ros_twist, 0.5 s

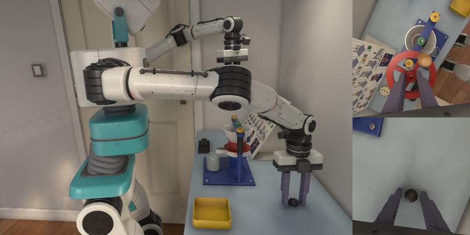R 587 -227 16, 0 0 -100, 100 -10 0, 44. L 493 108 327, 0 0 -100, -90 -43 0, 25. Base. Camera 186 -839 495, 7 96 -27, 99 -8 -6

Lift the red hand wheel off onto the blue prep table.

right_twist: {linear: {x: 0.000, y: 0.000, z: 0.000}, angular: {x: 0.00, y: 0.00, z: 0.00}}
right_gripper: {position: 0.044}
left_twist: {linear: {x: 0.014, y: 0.156, z: -0.168}, angular: {x: -0.01, y: 0.00, z: -0.02}}
left_gripper: {position: 0.000}
cmd_vel: {linear: {x: 0.000, y: 0.000}, angular: {z: 0.000}}
